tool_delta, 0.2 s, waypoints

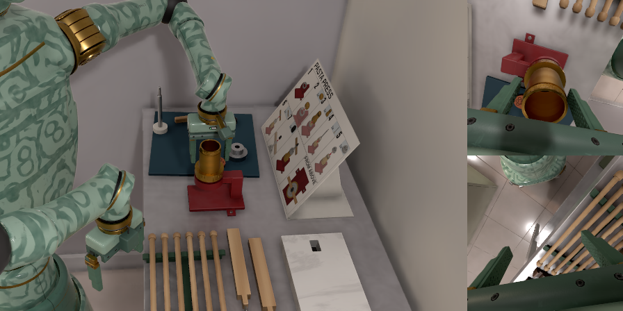R -171 890 724, 0 100 0, 54 0 84, 110. L 2 889 1081, 0 100 0, -98 0 -18, 74. Base. Camera 1039, 4 63 77, 100 -7 0

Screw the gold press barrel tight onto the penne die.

R500500500 L500500498500500461500 B500500500
